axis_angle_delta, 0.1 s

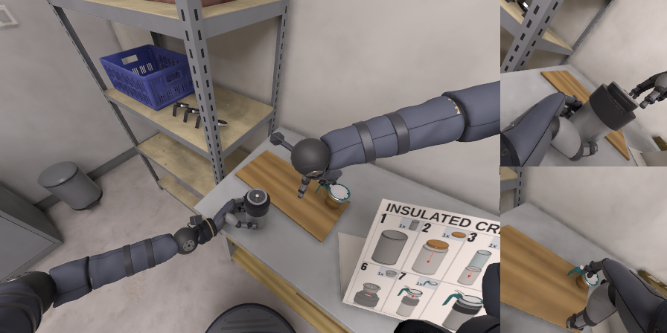R 458 -203 161, 0 0 -100, 63 -78 0, 85, tips 15 -4 125, 24 97 126, 6 97 126, -10 40 66, -22 39 60. L 429 -33 50, -9 -98 -19, -100 9 0, 63, tips 15 -9 124, 21 -87 125, 4 -88 125, -12 -87 121, -27 -82 109. Camera 128 -3 615, 67 -3 -74, -5 -100 0

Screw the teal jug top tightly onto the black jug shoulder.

right position: 0.9 -4.4 -0.8; rotation: -0.06 -0.20 0.98 1.6; gripper: 8.5; thumb: 0.0 0.0 0.0; index: 0.0 0.0 0.0; middle: 0.0 0.0 0.0; ring: 0.0 0.0 0.0; little: 0.0 0.0 0.0
left position: 0.1 0.0 0.0; rotation: -0.01 0.00 -1.00 7.3; gripper: 4.8; thumb: 0.3 -4.7 -1.4; index: -0.1 2.7 -0.4; middle: 0.0 1.6 -0.3; ring: 0.0 0.8 0.0; little: 0.0 0.0 0.0
